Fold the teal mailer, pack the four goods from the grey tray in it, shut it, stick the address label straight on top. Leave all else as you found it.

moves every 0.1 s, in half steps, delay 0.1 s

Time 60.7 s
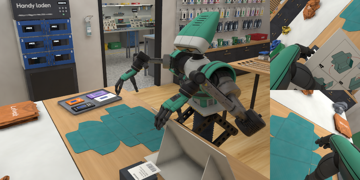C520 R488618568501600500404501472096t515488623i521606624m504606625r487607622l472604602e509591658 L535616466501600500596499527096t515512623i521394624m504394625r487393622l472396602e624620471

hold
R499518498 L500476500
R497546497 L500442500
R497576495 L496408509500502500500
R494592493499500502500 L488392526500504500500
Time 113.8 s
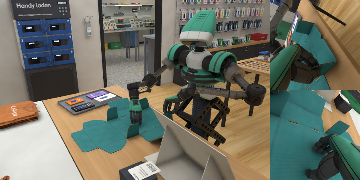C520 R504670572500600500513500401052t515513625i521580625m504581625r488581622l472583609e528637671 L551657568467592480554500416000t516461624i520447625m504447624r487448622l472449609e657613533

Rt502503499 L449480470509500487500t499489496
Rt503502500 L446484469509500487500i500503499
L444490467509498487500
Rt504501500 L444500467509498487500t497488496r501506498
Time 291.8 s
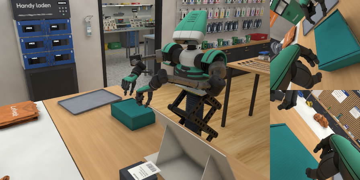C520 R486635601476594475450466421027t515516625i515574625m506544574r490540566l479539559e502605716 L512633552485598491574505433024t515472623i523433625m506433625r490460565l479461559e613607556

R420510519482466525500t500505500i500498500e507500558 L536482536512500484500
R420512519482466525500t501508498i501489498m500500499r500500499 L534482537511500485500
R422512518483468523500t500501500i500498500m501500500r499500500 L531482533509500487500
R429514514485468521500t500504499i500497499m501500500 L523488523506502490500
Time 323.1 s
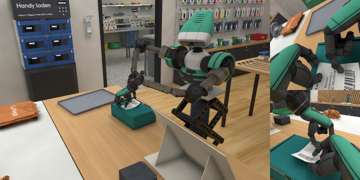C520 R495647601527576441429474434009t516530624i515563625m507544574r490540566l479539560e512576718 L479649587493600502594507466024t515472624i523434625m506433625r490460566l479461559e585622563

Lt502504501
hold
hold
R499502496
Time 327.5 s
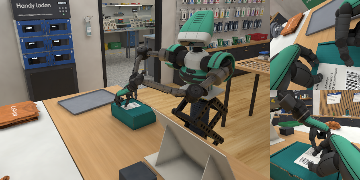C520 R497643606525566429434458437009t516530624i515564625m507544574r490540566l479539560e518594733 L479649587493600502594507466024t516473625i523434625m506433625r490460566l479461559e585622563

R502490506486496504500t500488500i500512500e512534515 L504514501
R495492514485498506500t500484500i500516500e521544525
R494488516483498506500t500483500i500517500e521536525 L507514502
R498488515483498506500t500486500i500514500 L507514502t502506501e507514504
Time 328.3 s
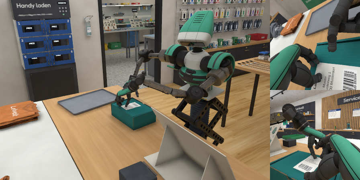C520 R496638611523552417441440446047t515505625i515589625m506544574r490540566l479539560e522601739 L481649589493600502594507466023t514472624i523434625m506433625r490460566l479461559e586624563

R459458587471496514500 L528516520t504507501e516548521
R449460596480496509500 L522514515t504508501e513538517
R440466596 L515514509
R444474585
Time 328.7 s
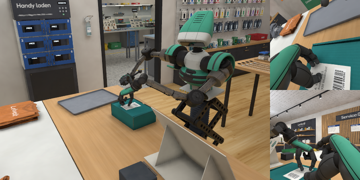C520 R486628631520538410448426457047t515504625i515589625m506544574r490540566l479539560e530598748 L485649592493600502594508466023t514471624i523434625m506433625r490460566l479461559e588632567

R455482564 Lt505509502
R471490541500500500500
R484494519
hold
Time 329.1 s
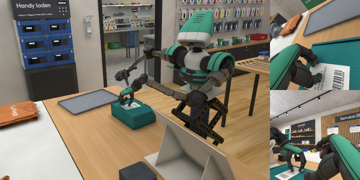C520 R480625641520538410448426457047t515504625i515589625m506544574r490540566l479539560e533597750 L485649592493600502594508466023t515472624i523434625m506433625r490460566l479461559e588632567

Lt504509502
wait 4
R501498498 Lt504509501
hold
hold
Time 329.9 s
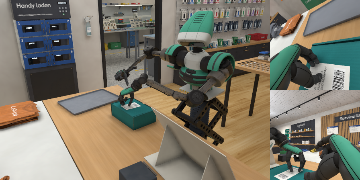C520 R480625640520538410448426457047t515504625i515589625m506544574r490540566l479539560e533597750 L485649592493600502594507466023t515472624i523434625m506433625r490460566l479461559e588632567

hold
L515514509e511522510
L527514516e515536519
L535516524t503508502e521546525
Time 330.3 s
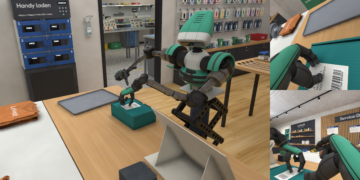C520 R480625640520538410448426457047t515504625i515589625m506544574r490540566l479539560e533597750 L487649593493600502594508466025t516473624i523434625m506433625r490460566l479461559e589634569

L538516525e522546527
L537516523t502507502e522542527
L532516521t502507501e519536526
L525516516e516528521
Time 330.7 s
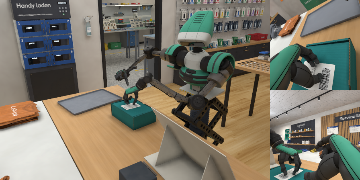C520 R480625640520538410448426457047t515504625i515589625m506544574r490540566l479539560e533597750 L494649597492600502594508466024t515472625i523434625m506433625r490460566l479461559e592641574

L518514514t503508501e510520516
L512498507e503510510
R500500500 L507480502t504511501i500496500m500497500
L505452488499506498500t502516500i500491500m500491500e487476481
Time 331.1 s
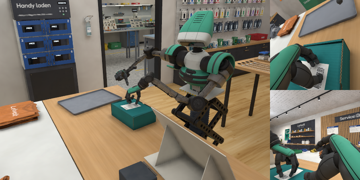C520 R480625640520538410448426457047t515504625i515589625m506544574r490540566l479539560e533597750 L496648599493600502594507466032t518480625i523433625m506433625r490460566l479461559e593643576

L509432473499514498500t498510499i500486500m500486500e482458463
L520428443499520498500t497510499i500484500m500484500
L526434419499524498500t498508500i500486501m500486500
L531440403499526496500t499506500i500491500e506448434
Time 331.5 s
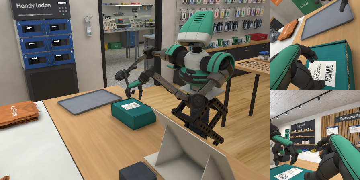C520 R480625640520538410448426457047t515504625i515589625m506544574r490540566l479539560e533597750 L500635589495600502589506455063t516493625i523414625m506415626r490460566l479461559e590635568

L530448399499526496500e515436422
L530452395497526497500e518434425
L531454399499524496500
L526464419499520496500
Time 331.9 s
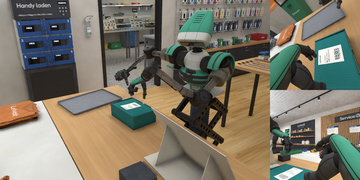C520 R480625640520538410448426457047t515504625i515589625m506544574r490540566l479539560e533597750 L506625569498600501580503440070t515496625i523410625m506411625r490460566l479461559e593623554

L517476446499512498500
L507490473499506498500
hold
L500498500
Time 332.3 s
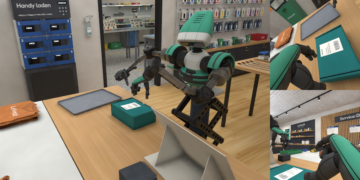C520 R480625640520538410448426457047t515504625i515589625m506544574r490540566l479539560e533597750 L508622561499600502576502435070t515496625i523410625m506411625r490460566l479461559e593620552

hold
hold
hold
hold
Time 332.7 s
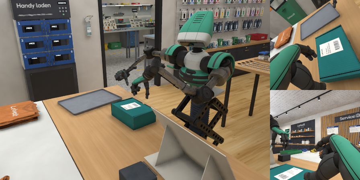C520 R480625640520538410448426457047t515504625i515589625m506544574r490540566l479539560e533597750 L508622561499600502576502435070t515496625i523410625m506411625r490460566l479461559e593619552

hold
hold
hold
hold
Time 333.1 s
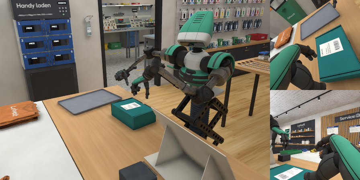C520 R480625640520538410448426457047t515504625i515589625m506544574r490540566l479539560e533597750 L508622561499600502576502435070t515496625i523410625m506411625r490460566l479461559e593619552

hold
hold
hold
hold
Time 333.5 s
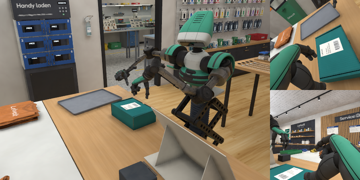C520 R480625640520538410448426457047t515504625i515589625m506544574r490540566l479539560e533597750 L508622561499600502576502435070t515496625i523410625m506411625r490460566l479461559e593619552

done
